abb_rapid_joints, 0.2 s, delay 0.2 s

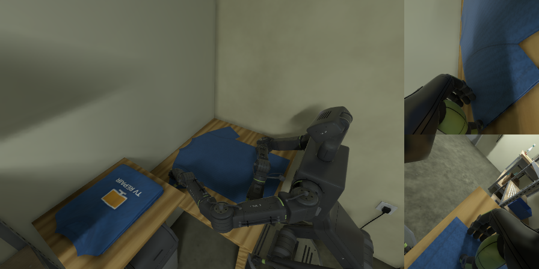R joints 62 3 -81 117 62 -72 8, 219 158 817, 0 0 -100, -18 98 0, 38, tips 15 21 124, 21 73 125, 4 73 125, -12 74 122, -27 76 109. L joints 85 44 -100 72 76 -25 -28, 688 274 816, 50 28 -82, -57 82 -7, 38, tips 15 -21 124, 21 -73 125, 4 -73 125, -12 -74 122, -28 -76 109. Torso joints 314. Base. Camera 107 793 1745, 46 -65 -60, -83 -56 -2
T_ROB_R: MoveAbsJ [62.1,2.8,-80.8,117.4,62.0,-72.1,8.3], vmax, fine, tool0;
T_ROB_R: g_MoveTo 37.5;
T_ROB_R: Set_thumb [15.1,20.6,124.3];
T_ROB_R: Set_index [21.0,73.4,125.4];
T_ROB_R: Set_middle [4.1,72.9,125.1];
T_ROB_R: Set_ring [-12.4,73.8,121.8];
T_ROB_R: Set_little [-27.4,76.1,109.0];
T_ROB_L: MoveAbsJ [84.9,44.4,-99.5,72.0,76.2,-25.2,-28.1], vmax, fine, tool0;
T_ROB_L: g_MoveTo 37.6;
T_ROB_L: Set_thumb [14.5,-20.6,124.2];
T_ROB_L: Set_index [20.8,-73.3,125.4];
T_ROB_L: Set_middle [4.1,-72.9,125.2];
T_ROB_L: Set_ring [-12.4,-74.2,121.7];
T_ROB_L: Set_little [-27.5,-76.0,109.0];
Set_torso [313.9];
Set_base [0.0,0.0,0.0];

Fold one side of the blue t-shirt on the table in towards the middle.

T_ROB_R: MoveAbsJ [61.8,3.3,-81.0,117.6,61.9,-71.8,8.0], vmax, fine, tool0;
T_ROB_R: g_MoveTo 27.5;
T_ROB_R: Set_thumb [15.2,25.6,124.2];
T_ROB_R: Set_index [21.0,68.4,125.4];
T_ROB_R: Set_middle [4.1,67.9,125.1];
T_ROB_R: Set_ring [-12.4,68.8,121.8];
T_ROB_R: Set_little [-27.4,71.1,109.0];
T_ROB_L: MoveAbsJ [84.6,43.9,-99.5,71.4,76.3,-25.1,-28.3], vmax, fine, tool0;
T_ROB_L: g_MoveTo 28.4;
T_ROB_L: Set_thumb [15.4,-24.5,124.0];
T_ROB_L: Set_index [20.8,-68.3,125.4];
T_ROB_L: Set_middle [4.1,-67.9,125.2];
T_ROB_L: Set_ring [-12.4,-69.2,121.7];
T_ROB_L: Set_little [-27.5,-70.0,109.0];
